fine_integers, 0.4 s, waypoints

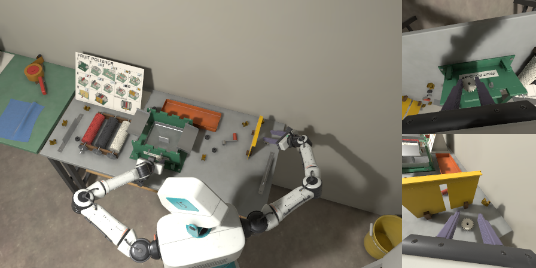R 587 -531 63, 65 39 -65, 52 -86 0, 54. L 553 101 96, 55 -33 -77, 51 86 0, 38. Base. Camera -365 122 1832, 50 -14 -85, -23 -97 2
58738,-53141,6341,-25678,-7128,-11874,5423,55301,10102,9612,6513,23749,-2357,3774,0,0,0

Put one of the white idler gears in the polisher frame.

58736,-53144,6339,-25677,-7127,-11876,5423,56222,9493,9623,6553,23765,-2384,2775,-1,0,-4
